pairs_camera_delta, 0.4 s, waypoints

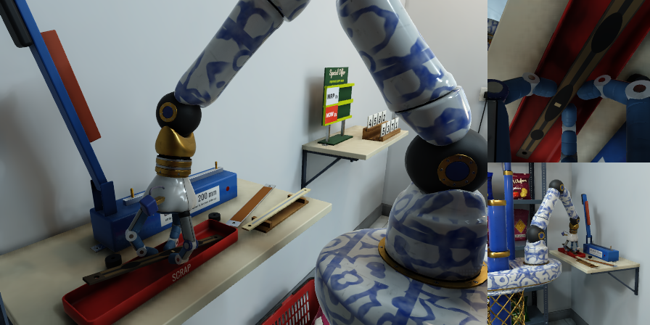R -139 167 562, -13 99 11, -79 -16 60, 24, tips 0 -23 133, 16 10 132, -16 10 132. Base. Camera 1194, -1 -96 -29

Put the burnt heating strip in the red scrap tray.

position x=+0 y=+0 z=+0 grip=+5 thumb thumb_x=+0 thumb_y=-3 thumb_z=+0 index index_x=+2 index_y=+1 index_z=+0 middle middle_x=-2 middle_y=+1 middle_z=+0 | base forward=+0 left=+0 turn_left=+0.0
